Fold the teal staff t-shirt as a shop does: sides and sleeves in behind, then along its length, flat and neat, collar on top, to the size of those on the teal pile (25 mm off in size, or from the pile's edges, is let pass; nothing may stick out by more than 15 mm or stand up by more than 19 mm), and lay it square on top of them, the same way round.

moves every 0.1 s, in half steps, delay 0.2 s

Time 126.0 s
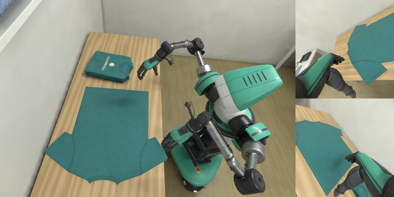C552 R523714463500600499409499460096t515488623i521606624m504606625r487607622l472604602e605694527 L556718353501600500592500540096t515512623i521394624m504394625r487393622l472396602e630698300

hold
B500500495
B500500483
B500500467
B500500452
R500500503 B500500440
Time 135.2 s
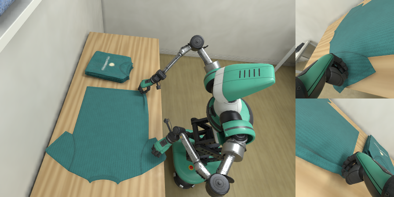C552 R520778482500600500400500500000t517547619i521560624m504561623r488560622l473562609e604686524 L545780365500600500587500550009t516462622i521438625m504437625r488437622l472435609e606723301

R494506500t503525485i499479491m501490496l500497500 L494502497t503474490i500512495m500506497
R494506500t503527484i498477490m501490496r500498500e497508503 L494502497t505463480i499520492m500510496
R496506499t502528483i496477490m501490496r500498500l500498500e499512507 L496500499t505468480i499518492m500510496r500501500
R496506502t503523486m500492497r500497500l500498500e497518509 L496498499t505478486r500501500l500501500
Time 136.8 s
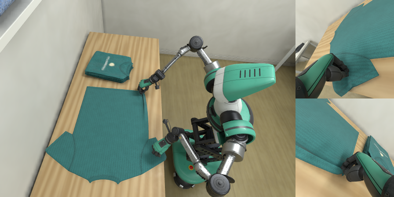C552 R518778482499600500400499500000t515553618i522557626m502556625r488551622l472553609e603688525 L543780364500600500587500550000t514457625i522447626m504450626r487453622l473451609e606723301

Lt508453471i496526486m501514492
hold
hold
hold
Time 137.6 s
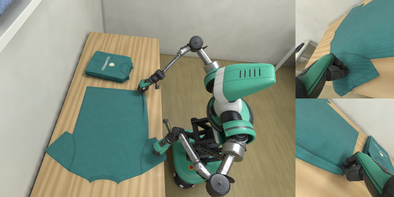C552 R518778482499600500400499500000t515554619i523557626m503557625r488550622l472551609e603688525 L544779364500600500587500550000t514451624i522451625m504451626r487453622l473451609e606723301

L502490504499500501500t502523501i499479501m499477502r500477500l499478500
L502494504t501529502i498478500m499478501
L504498504499500501500t501526502m500487500r501491499l501491499
L504500504i499493499r500494499l502493499
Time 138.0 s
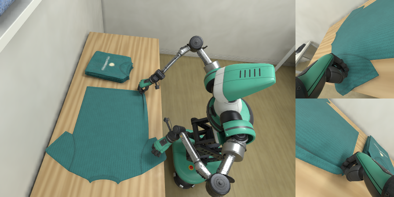C552 R518778482499600500400499500000t515554619i523557626m503557625r488550622l472551609e603688525 L544777364499600499587502550009t515461623i522439626m503435627r487435622l471433610e606722301

L504502504
L502502504r500497500l501497500
L502500504
L500500503
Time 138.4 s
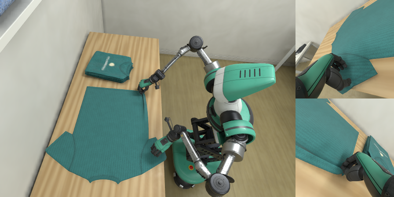C552 R518778482499600500400499500000t515554619i523557626m503557625r488550622l472551609e603688525 L545777365498600499587502550037t515480624i521427625m504427626r487426621l473424609e605722301

L500502503
hold
L500504500
L500506500
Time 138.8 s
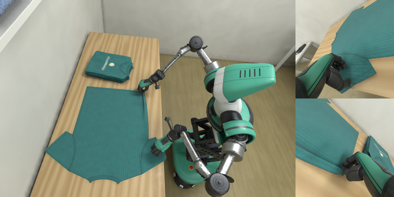C552 R518778482499600500400499500000t515554619i523557626m503557625r488550622l472551609e603688525 L545777366498600499587502550038t515480624i521427625m504427626r487426622l473424609e605722302

L500510500
L497512500
L497512500
L499512501e497498500
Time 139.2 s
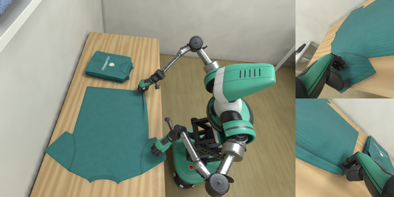C552 R518778482499600500400499500000t515554619i523557626m503557625r488550622l472551609e603688525 L545778366498600499587502550038t515480624i521427625m504427626r487426622l473424609e605723302

L499512501e497496500
L499510501
hold
hold
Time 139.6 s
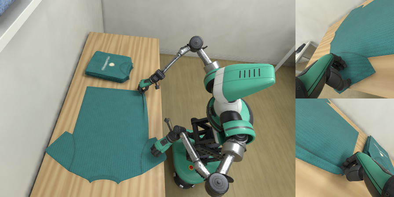C552 R518778482499600500400499500000t515554619i523557626m503557625r488550622l472551609e603688525 L545780366498600499587502550038t514480624i521427625m504427626r487426622l473424609e604723302

L497508497t501498500i500501500m500502499r500502500l500502500
L496508496499500501500t501492499i500503500r500506500l500506500
L494508497t503475494i500511498m501507498
L494508497t505461486i499519495m501510497r500504500
L494508497t505462482i499521493m501513496r500504500l500503500
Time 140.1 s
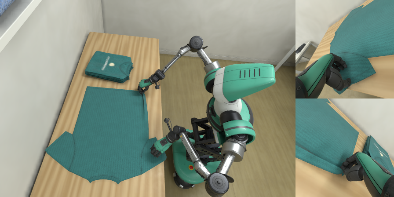C552 R518778482499600500400499500000t515554619i523557626m503557625r488550622l472551609e603688525 L545780365498600499587503550032t514476624i521429625m504429625r487430622l472428609e605723302

L494504497t503476487i499517494m500511497r500505500l500505500
Lt503481490m500508499r500506500l500506500
L496502496t503480490i500518494m500507499r500505500l500506500
L496504496t503480489i500519493m500508498r500505500l500505500
